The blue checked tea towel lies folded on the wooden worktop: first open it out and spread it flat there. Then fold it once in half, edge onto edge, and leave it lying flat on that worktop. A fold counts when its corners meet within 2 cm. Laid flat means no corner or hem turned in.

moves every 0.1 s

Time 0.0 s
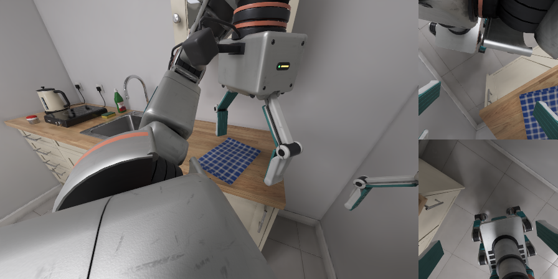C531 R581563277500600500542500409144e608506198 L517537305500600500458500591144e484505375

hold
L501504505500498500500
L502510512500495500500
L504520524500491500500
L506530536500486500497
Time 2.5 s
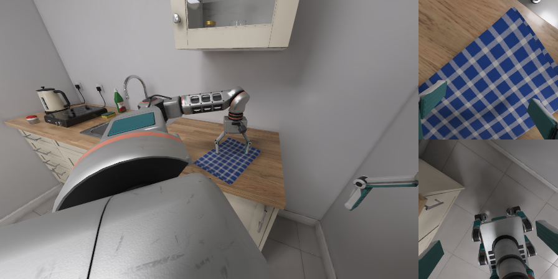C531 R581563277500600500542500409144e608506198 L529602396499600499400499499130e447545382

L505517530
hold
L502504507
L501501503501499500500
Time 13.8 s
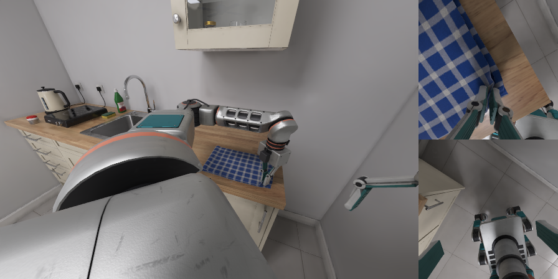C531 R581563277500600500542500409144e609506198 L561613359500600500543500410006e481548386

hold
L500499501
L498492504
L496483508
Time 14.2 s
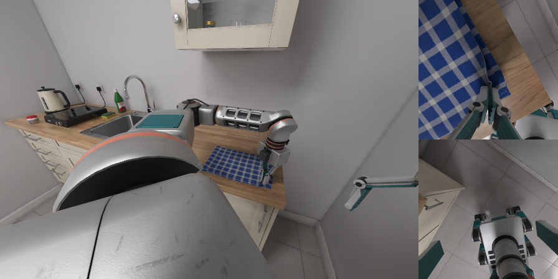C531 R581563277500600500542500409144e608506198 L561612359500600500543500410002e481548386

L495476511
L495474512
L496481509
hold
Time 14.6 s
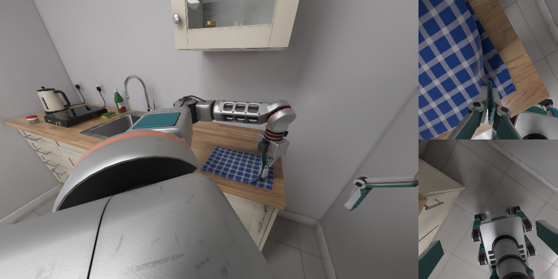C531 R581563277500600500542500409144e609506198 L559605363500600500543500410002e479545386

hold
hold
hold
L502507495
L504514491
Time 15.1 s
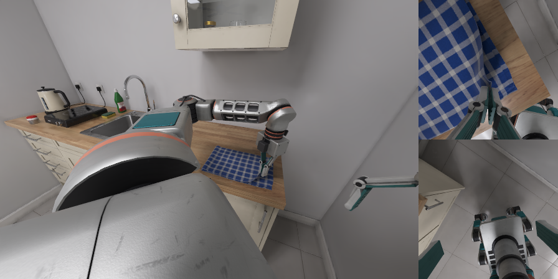C531 R581563277500600500542500409144e609506198 L559605363500600500543500410002e478545386

L506521487
L506521487500500500523
L505515488
L504506490499500500540
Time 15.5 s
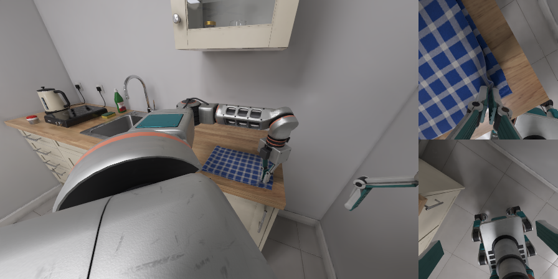C531 R581563277500600500542500409144e608506198 L561611359499600500543500410010e481548386

L504499491499500500540
L504495491
L503495493500500500500
L502496496
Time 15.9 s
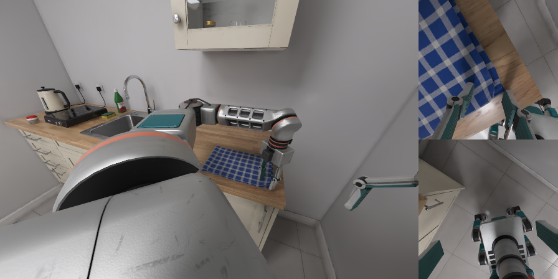C531 R581563277500600500542500409144e608506198 L562610356499600500543500410050e483548385

hold
hold
hold
L502502498
L503506497500500499500
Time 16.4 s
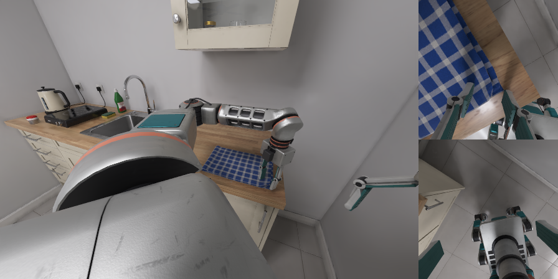C531 R581563277500600500542500409144e609506198 L562610356500600500543500410050e484547385

L503509497
L502511498500501499488
L501509500
L499506502500500500475
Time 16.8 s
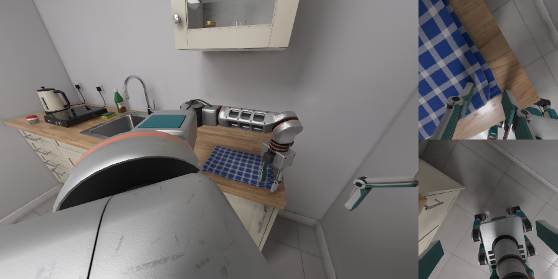C531 R581563277500600500542500409144e609506198 L563613355500600500543500410043e484549385

L499503504
L498502504500500500490
L498502505500500500490
L497502505500500500493
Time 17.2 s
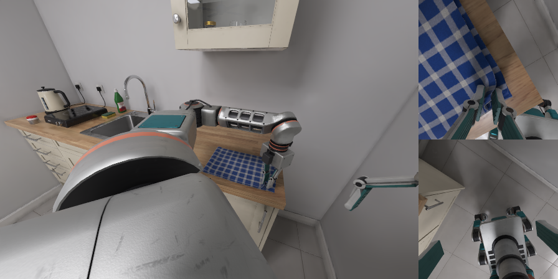C531 R581563277500600500542500409144e609506198 L563613356500600500543500410014e484549385

L497501505500500500493
L497502505500500500493
hold
hold
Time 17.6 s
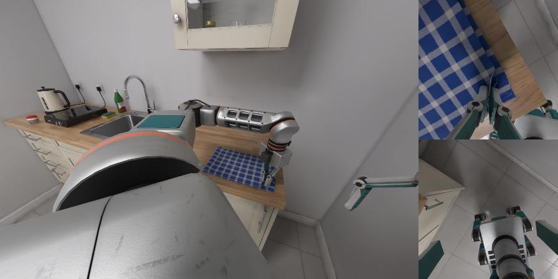C531 R581563277500600500542500409144e609506198 L562613357500600500543500410004e482549386

hold
L500499501
L498492505
L496483509
L495476511
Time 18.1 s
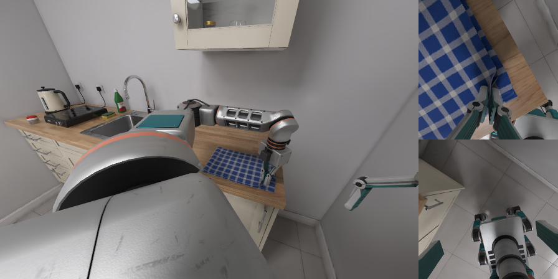C531 R581563277500600500542500409144e608506198 L561612359500600500543500410003e481548386

L495474511
L496481508
L498489505
hold
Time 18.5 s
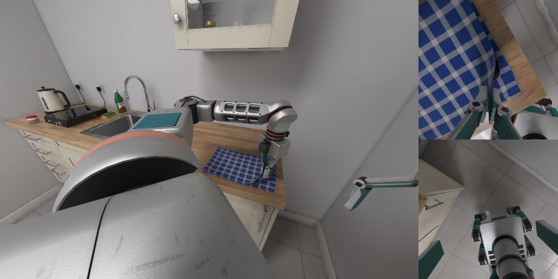C531 R581563277500600500542500409144e609506198 L560605361501600500543500410003e479546386

hold
hold
hold
L494493506501497500500
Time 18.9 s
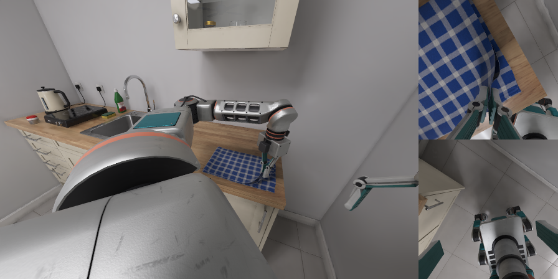C531 R581563277500600500542500409144e609506198 L560605362500600500543500410003e479545386

L488486513501494499500
L479475523502489498500
L472466530503486496500
L467460536505483496500
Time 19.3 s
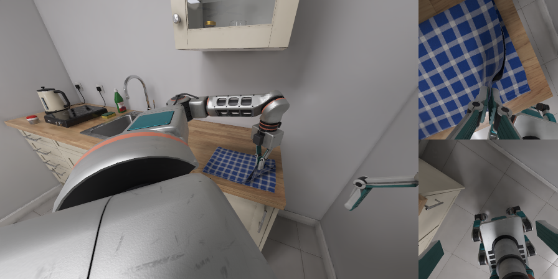C531 R581563277500600500542500409144e609506198 L554597368503600502553500415003e472544386

L464457538506482495500
L463457539506481495500
L463457540506481495500
L462457540505480496500
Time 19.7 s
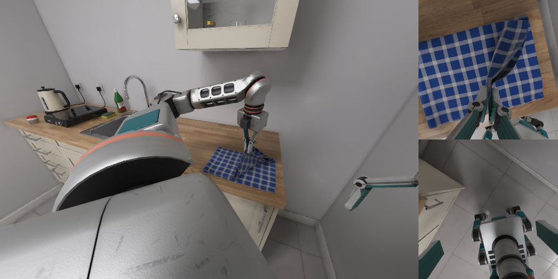C531 R581563277500600500542500409144e609506198 L543584380508599510569502427003e458542385

L460458540504480497500
L457461539502480498500
L454465539501480499500
L450471537501479499500
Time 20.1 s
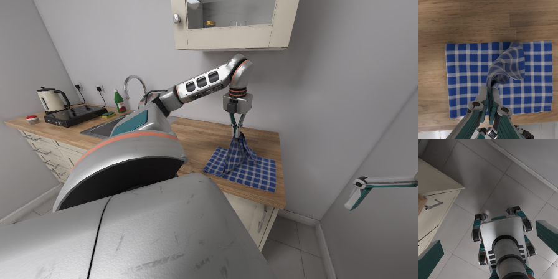C531 R581563277500600500542500409144e609506198 L531573391508599513581501441003e448541382

L446477535501479500500
L442483532501479500495
L439489530501480500500
L436495527501480500500
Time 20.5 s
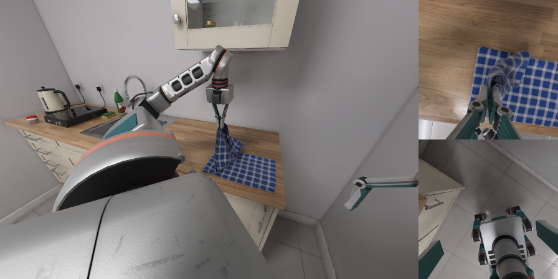C531 R581563277500600500542500409144e609506198 L511566402506599516593500463002e437544379

Re500500499 L435500525501480500500e457507479
L434505522501480500500e454502474
L433510519501480500500e450499469
L433515515502479500500e448497464
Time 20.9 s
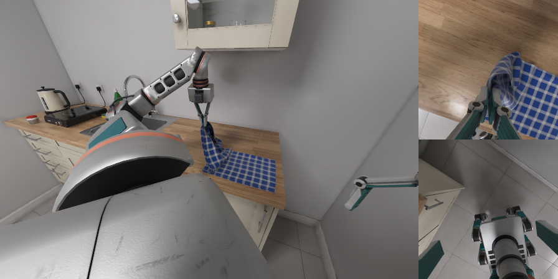C531 R581563277500600500542500409144e608506198 L491568409503598517599500483002e423546371

L434520511502479500500e448497460
L436525508501479500500e450494457
L438530504500480499500e454493455
L439534502499480499500e458493455
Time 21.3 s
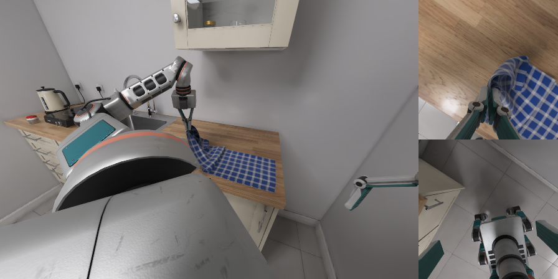C531 R581563277500600500542500409144e608506198 L473574411500598519600500503002e408544359

L440536500497481499500
L441537499493481499500
L442539499490481498500
L443539499488481498500
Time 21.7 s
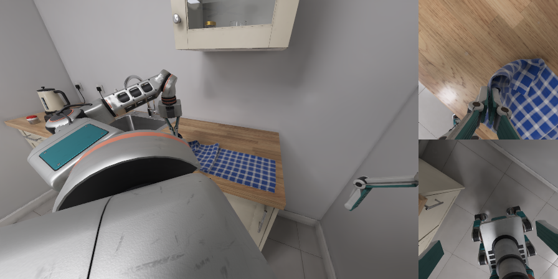C531 R581563277500600500542500409144e608506198 L453588411498599511597499525002e398545347

L445537499489482497500e487511480
L453531499491484498500e490511484
L462526499494488498500
L473521499496492499500
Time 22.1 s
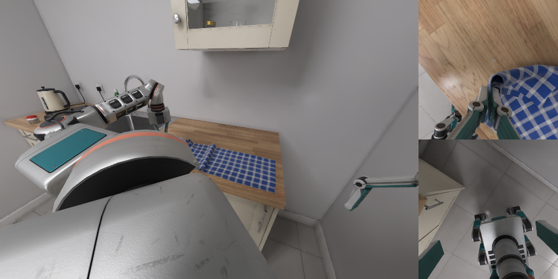C531 R581563277500600500542500409144e609506198 L439597411500600501591500541002e395548341

L480519500
L483520500
L482522501
L482524501
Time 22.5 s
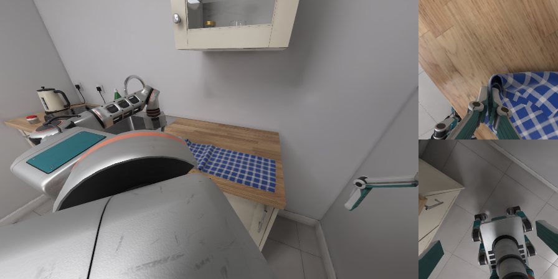C531 R581563277500600500542500409144e608506198 L434603411500600500590500543002e393550338

L482524501
L484522500e497513492
L485519500500500501529
L489513500
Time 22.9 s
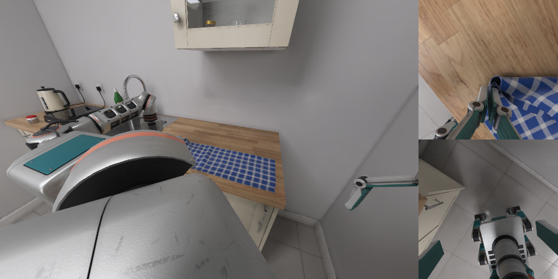C531 R581562277500600500542500409144e608506198 L428610411500600500590500543006e392553335

L492507499
L492503497
L491502496
L487502493
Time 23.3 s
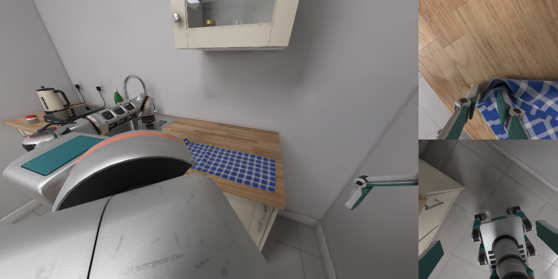C531 R580562277500600500542500409144e608506198 L425611410499600500590501543032e391554334

L483501492
L479501490
L477500490
L479498490
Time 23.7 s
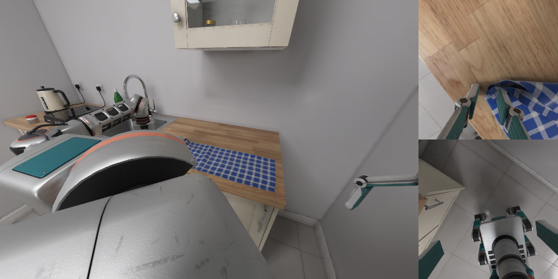C531 R580562277500600500542500409144e608506198 L419611407500600500590500543032e389553329

L482495492e494498486
L488486494e496496491
L494478497500500500505e498490497
L500476500
